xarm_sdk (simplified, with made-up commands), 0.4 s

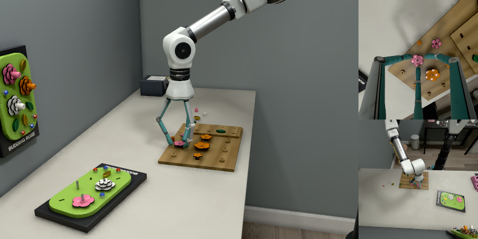R 513 -323 810, 0 0 -100, -95 -31 0, 44, tips 0 -29 200, 24 14 200, -25 14 200. Base. Camera 243 655 1260, 25 -90 -35, -96 -27 -1
arm.set_servo_cartesian([512.6, -323.2, 809.5, -180.0, 0.1, -71.8])
arm.set_gripper_position(214)
arm.move_thumb(0.0, -28.6, 199.5)
arm.move_index(24.3, 14.2, 199.6)
arm.move_middle(-24.7, 14.2, 199.7)
base.move(0.0, 0.0, 0.0)

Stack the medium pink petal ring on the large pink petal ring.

arm.set_servo_cartesian([512.8, -323.5, 808.8, -179.9, 0.0, -71.8])
arm.set_gripper_position(166)
arm.move_thumb(0.0, -26.0, 198.5)
arm.move_index(22.1, 13.0, 198.6)
arm.move_middle(-21.2, 12.9, 198.7)
base.move(0.1, 0.0, 0.0)
